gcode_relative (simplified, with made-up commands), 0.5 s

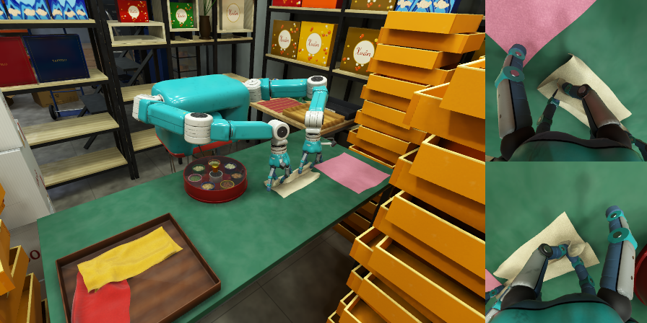R 516 76 45, 21 3 -98, -96 -18 -21, 0, tips 0 -1 121, 75 0 122, 0 9 121, -76 0 122. L 502 273 42, 14 0 -99, 99 6 14, 0, tips 0 0 122, 75 0 122, 0 -12 121, -75 0 122. Base. Camera 1097 -560 648, -68 52 -52, 59 81 4

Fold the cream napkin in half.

T1 G91 G1 X30.9 Y0.6 Z-13.4 A1.2 B-4.7 C-2.2 S0.0
T2 G91 G1 X25.6 Y-0.1 Z-11.8 A0.2 B-4.2 C0.0 S0.0
